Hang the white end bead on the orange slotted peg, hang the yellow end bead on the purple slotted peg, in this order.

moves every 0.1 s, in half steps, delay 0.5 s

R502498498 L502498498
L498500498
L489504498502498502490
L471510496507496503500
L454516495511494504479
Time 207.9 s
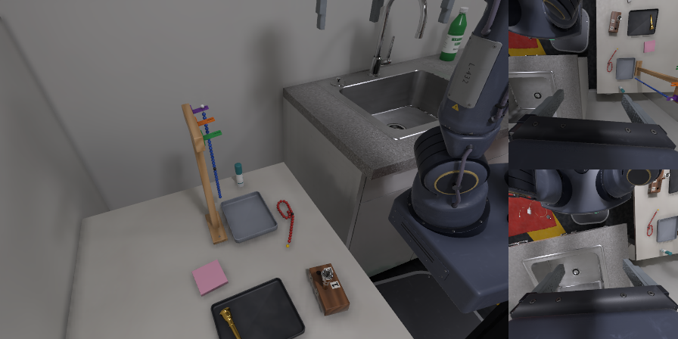C540 R619548434500600500403500476110e684510396 L547543417500600500403500476110e581511352

L431524493515490503500
L415532492519486504471
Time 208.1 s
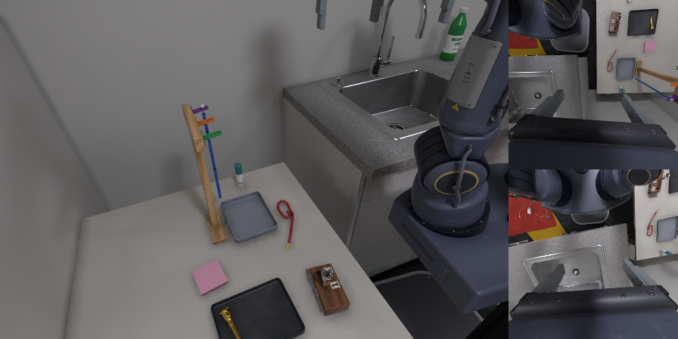C540 R619548434500600500403500476110e684510396 L547543417500600500403500476110e581511352

L402536490520486508500
L396536490520486510487
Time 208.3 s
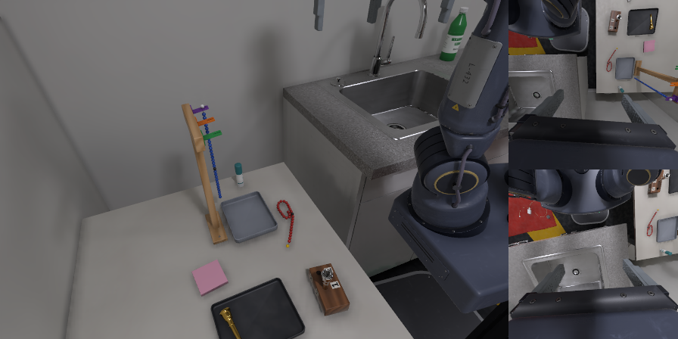C540 R619548434500600500403500476110e684510396 L544544417499600502403500475110e581511352

L396536490520484510500
R502500500 L396538490520484510488
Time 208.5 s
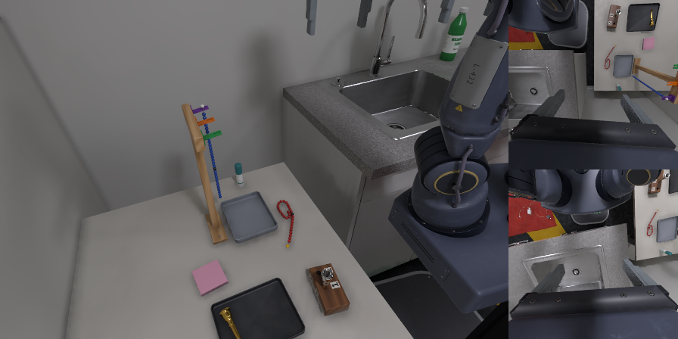C540 R619548434500600500403500476110e684510396 L537546417498600507404500472092e582511352

L396538490521484512500
L396536490521484512489
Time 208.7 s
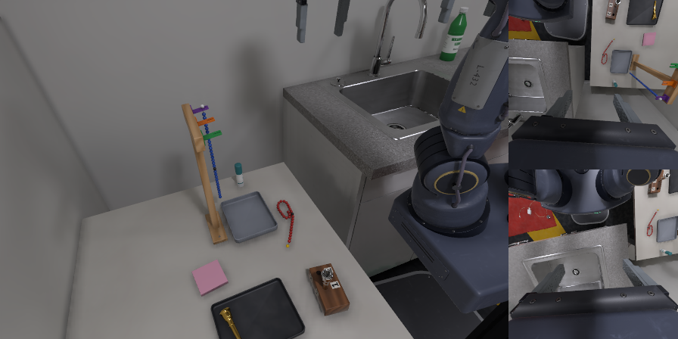C540 R619548434500600500403500476110e684510396 L527550416496599514406500467077e581511352

L394536488521484514500
L396536490521486514488
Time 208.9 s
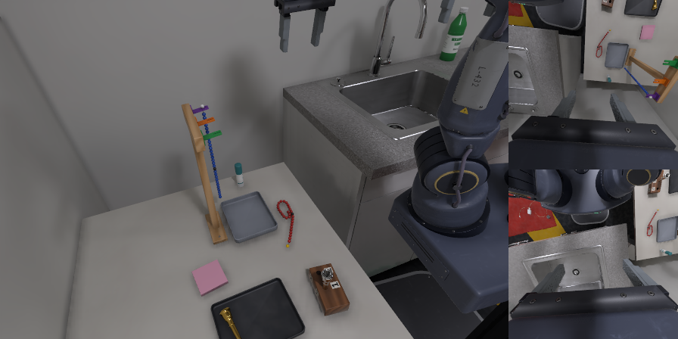C540 R619548434500600500403500476110e684510396 L516554415492598520407500462065e579511353

L396538490519486515500
L398536491519484515491
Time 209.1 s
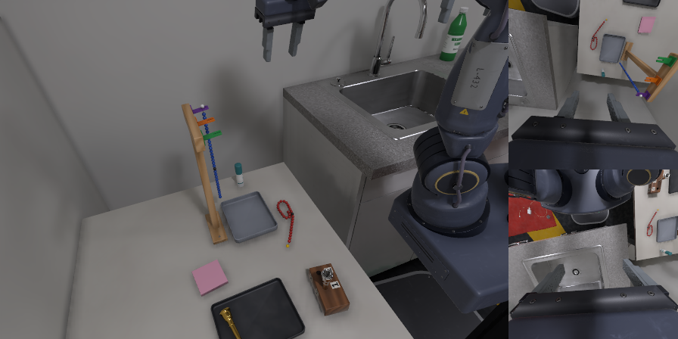C540 R619548434500600500403500476110e684510396 L505558414487596526410500457052e577511354

L407534494517486513500
L422532497512488512500
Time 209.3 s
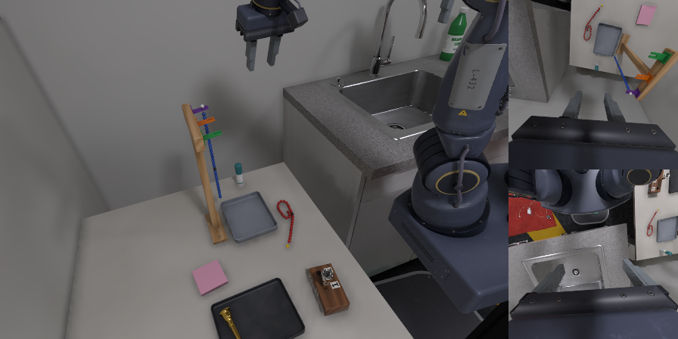C540 R619548434500600500403500476110e684510396 L495562413481593532412499452041e573512355

L443526501510492510500
L464520503507494507500
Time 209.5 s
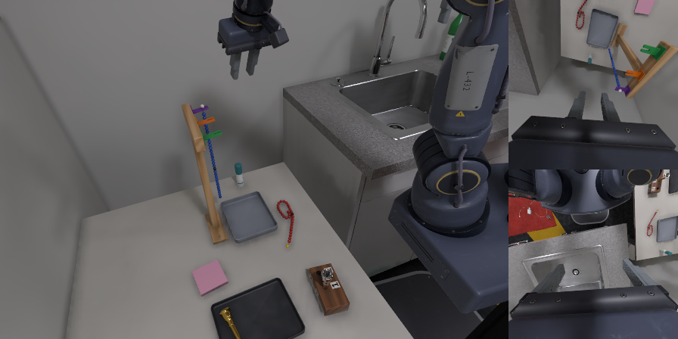C540 R619548434500600500403500476110e684510396 L484566412476589538415499448029e569513356

L482514501
L492508502
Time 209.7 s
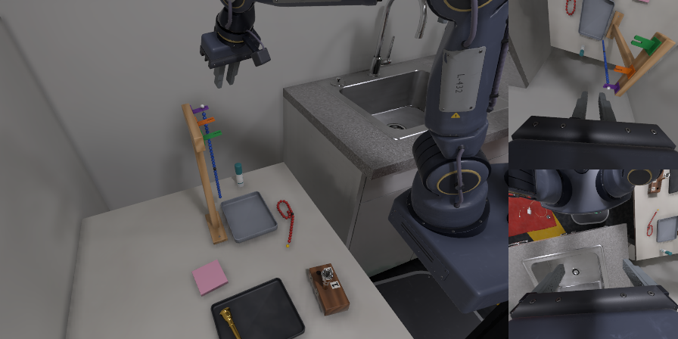C540 R619548434500600500403500476110e684510396 L473570411470586541418498443020e563514357

L498502502500500502500
L502498502
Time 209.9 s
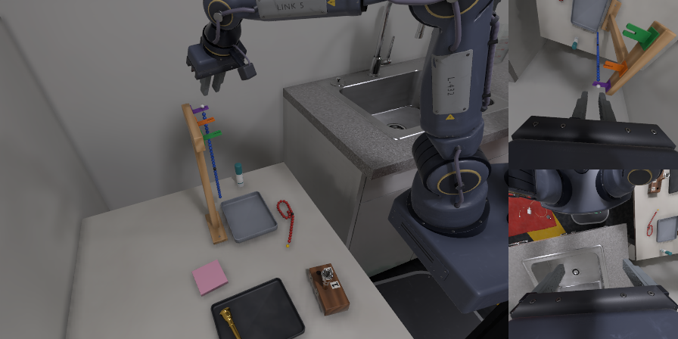C540 R619548434500600500403500476110e684510396 L467573412465583543420498441020e560516357

hold
hold
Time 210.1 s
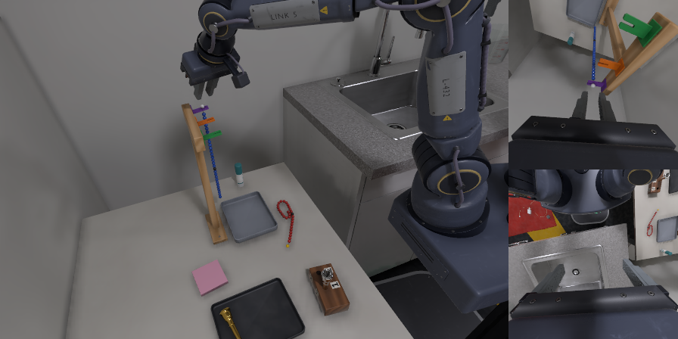C540 R619548434500600500403500476110e684510396 L464575412464582544420498440020e558517358

hold
hold
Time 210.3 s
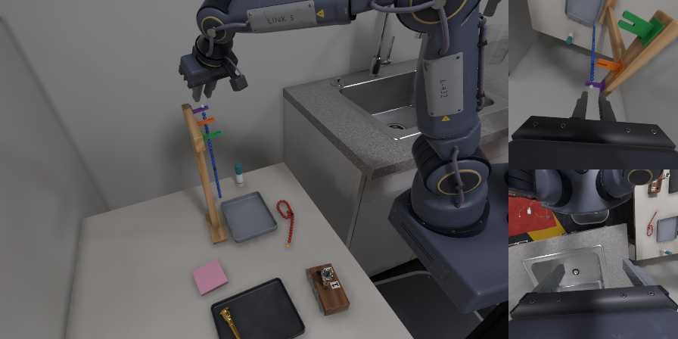C540 R619548434500600500403500476110e684510396 L464576412464582544420497439020e557517358

hold
L504496497
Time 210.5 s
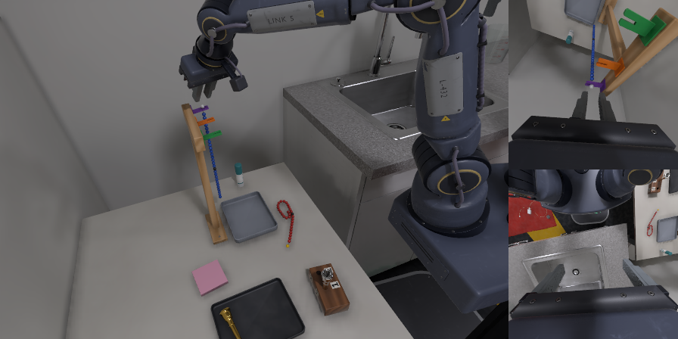C540 R619548434500600500403500476110e684510396 L464576412464582544420497440020e557517358

L506496497
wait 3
L502502502
L499506504
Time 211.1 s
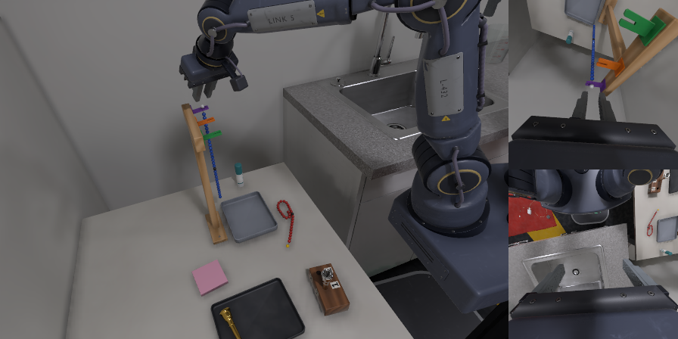C540 R619548434500600500403500476110e684510396 L464575412464582544420497440020e558517358

L496516509
L494522511
L493526516
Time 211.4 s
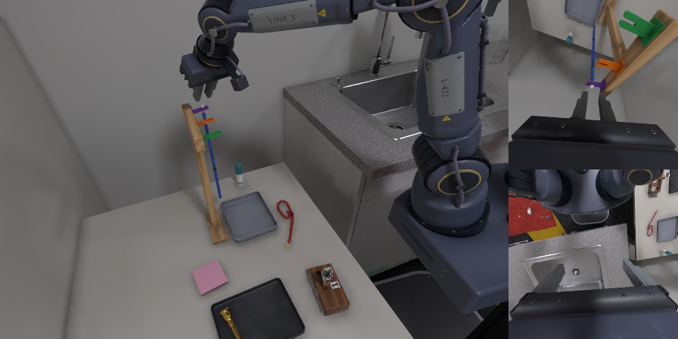C540 R619548434500600500403500476110e684510396 L464575412464582544420497440020e558517358

L493524516
L494518511
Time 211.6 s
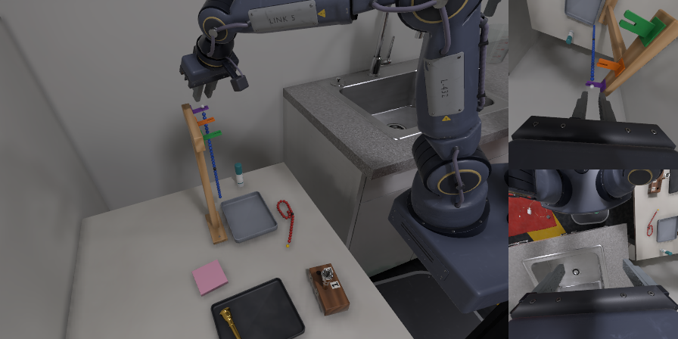C540 R619548434500600500403500476110e684510396 L464576413464582544420497440020e557517358

L497512505
L500504500
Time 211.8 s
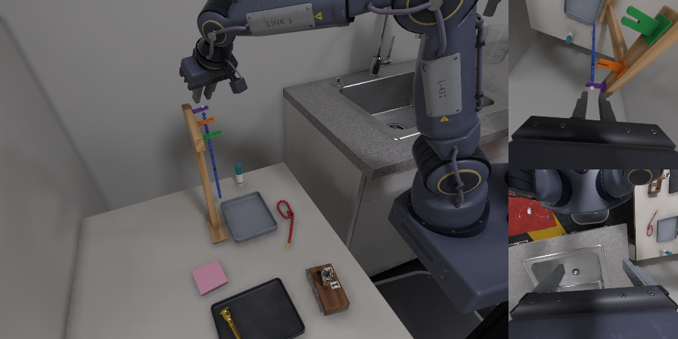C540 R619548434500600500403500476110e684510396 L463579414464582544420497440020e556517358

hold
hold
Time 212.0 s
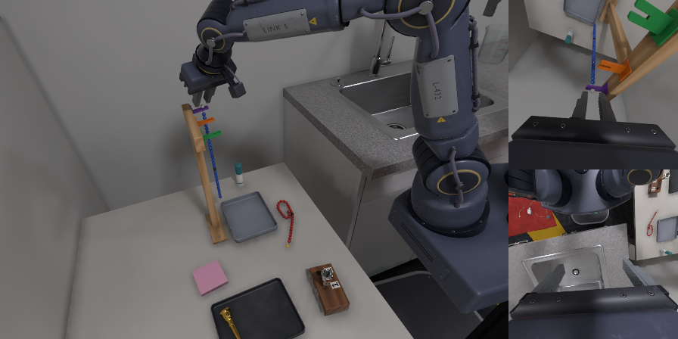C540 R619548434500600500403500476110e684510396 L462581416464582544420497440020e554518359

L502502500500500500497
hold
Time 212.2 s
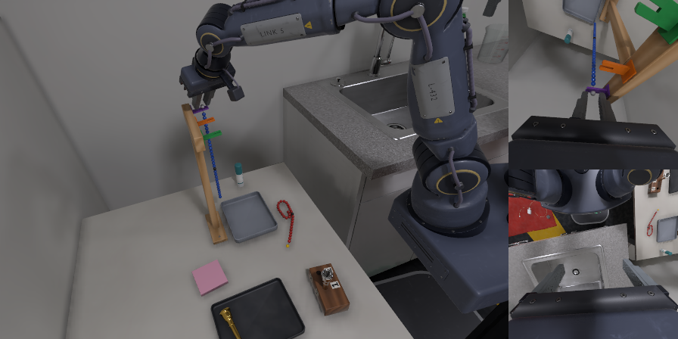C540 R619548434500600500403500476110e684510396 L461583416464582544420497440020e553519359

hold
L502500498500500500497
hold
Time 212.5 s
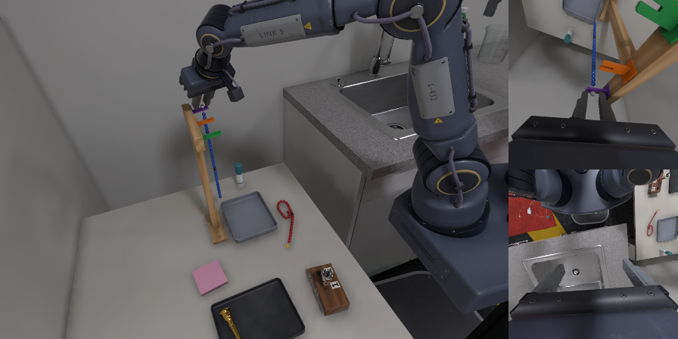C540 R619548434500600500403500476110e684510396 L461583416464582544420497440020e553519359

L502500498500500500497
hold
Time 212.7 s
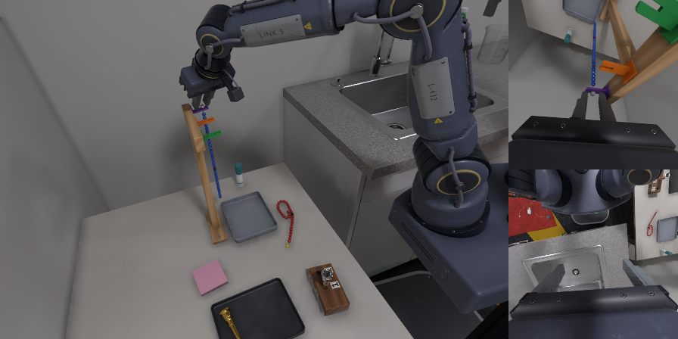C540 R619548434500600500403500476110e684510396 L461583417464582545420497440017e553519359

L502500500498500502497
hold
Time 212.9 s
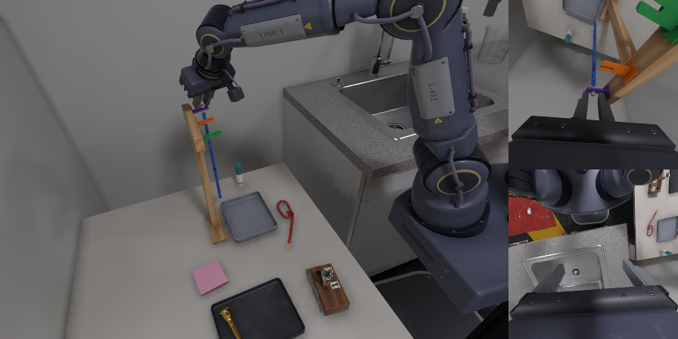C540 R619548434500600500403500476110e684510396 L461583417464582545420498440014e553519359

hold
hold
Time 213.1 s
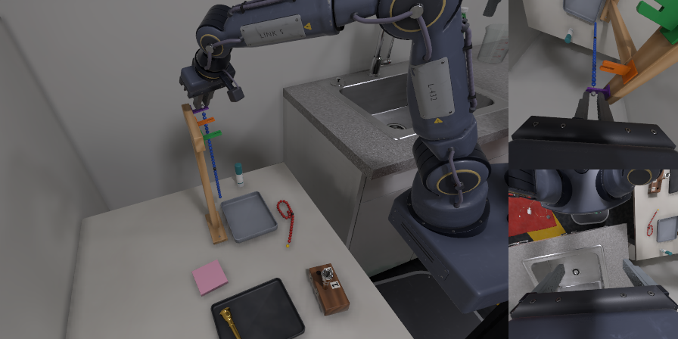C540 R619548434500600500403500476110e684510396 L461583417464582545420498440011e553519359

hold
L502500498
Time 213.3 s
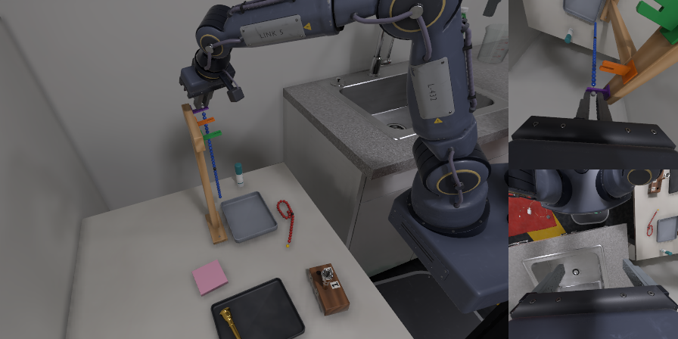C540 R619548434500600500403500476110e684510396 L461583417464582545420497440009e553519359

L502500498500498500497
L504498499500494500506
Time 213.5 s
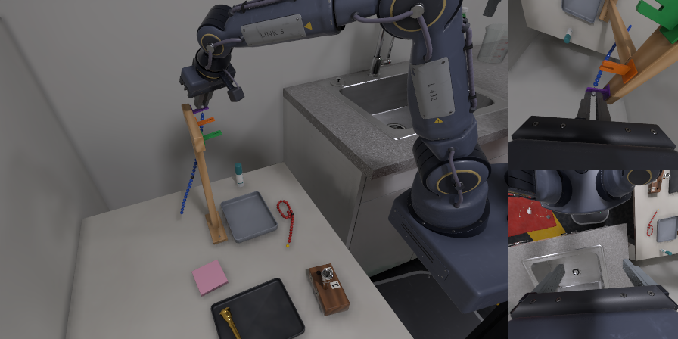C540 R619548434500600500403500476110e684510396 L461583417463582544420497440009e553519359

L506496499500490500500
L513492502500484500500
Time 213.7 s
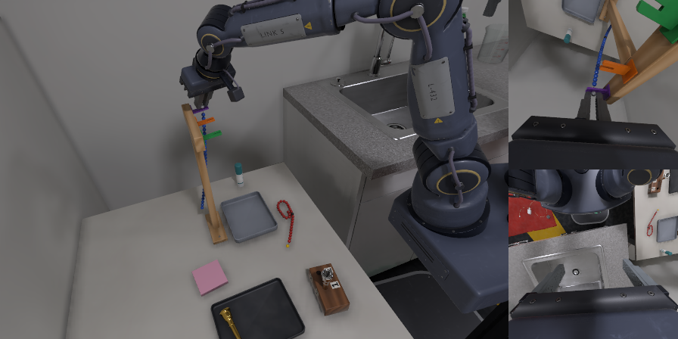C540 R619548434500600500403500476110e684510396 L461583417463582544420497440009e553519359

L519492504502476500500
L524492506502468500500
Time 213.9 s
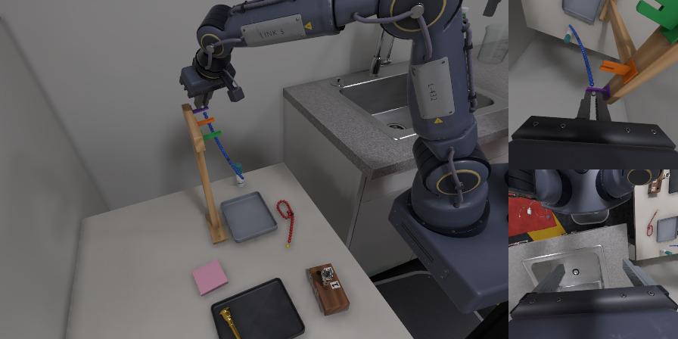C540 R619548434500600500403500476110e684510396 L461583417463582544420497440009e553519359

L524494506500462500500
L520494500500460500500
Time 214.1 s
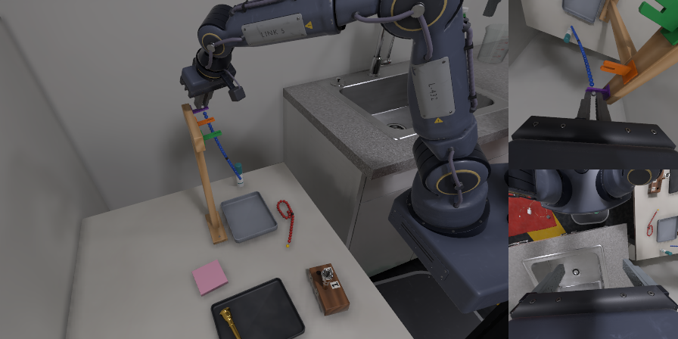C540 R619548434500600500403500476110e684510396 L461583417462582543423497437009e553518359

L515494495502460500500
L511496486502462500500
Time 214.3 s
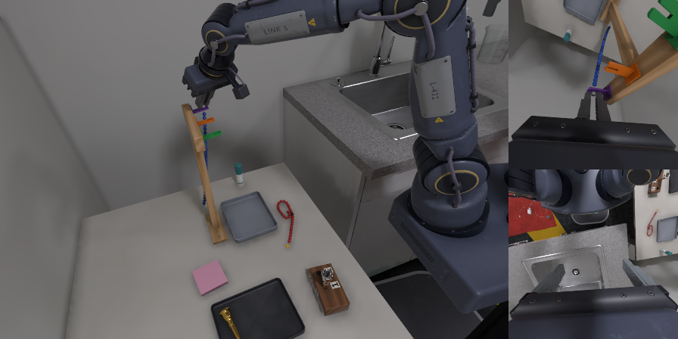C540 R619548434500600500403500476110e684510396 L463582417459582540428497431009e556517359

L508498480502460498500
L509496474500460500500
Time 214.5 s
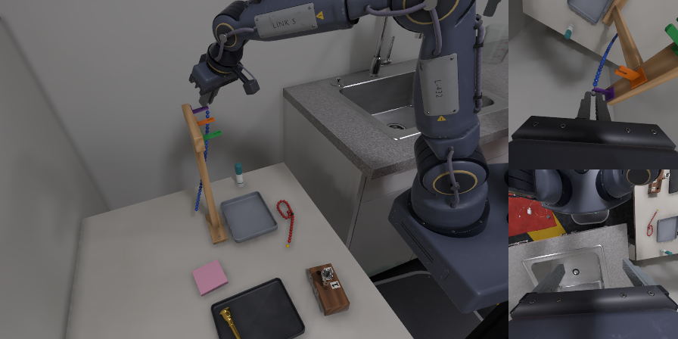C540 R619548434500600500403500476110e684510396 L465582418454582534437497422009e558516358

L512494469500460500500
L514494467502460500500
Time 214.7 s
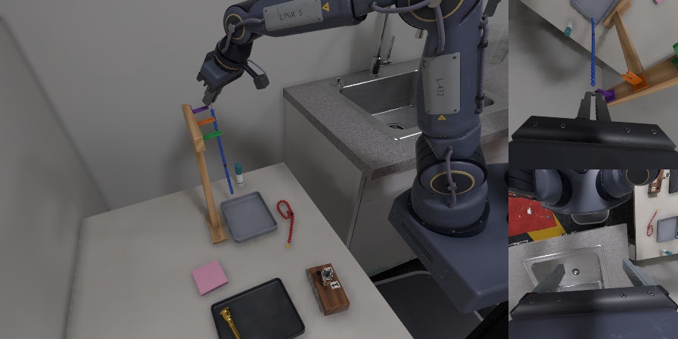C540 R619548434500600500403500476110e684510396 L467582418449582528449498414009e559516358

L514494465502460500500
L514496465500460500500
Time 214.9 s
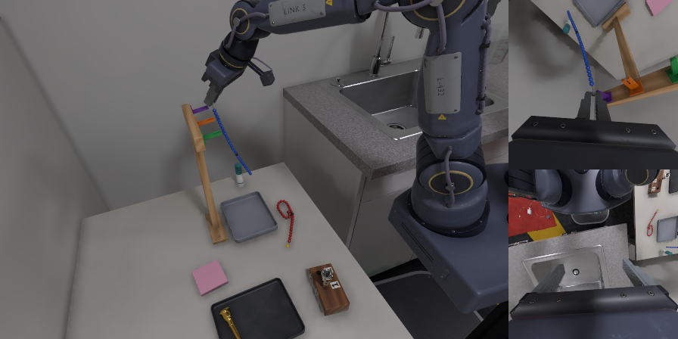C540 R619548434500600500403500476110e684510396 L467582416447582521462499408009e560516358

L514496467500460500500
L515496471502460500500
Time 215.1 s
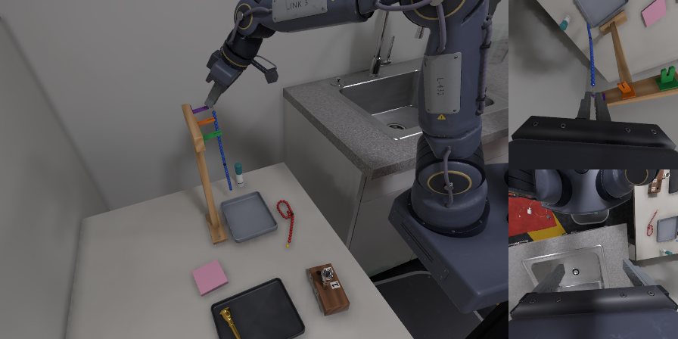C540 R619548434500600500403500476110e684510396 L468581413444582513475498403009e561515358

L511496473502462500500
L508496480500466500500
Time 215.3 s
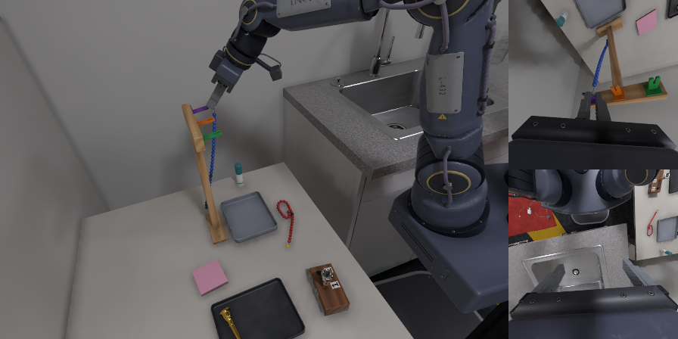C540 R619548434500600500403500476110e684510396 L469581409443582506489499401009e562515357

L508498486500470500500
L507498493500478500500
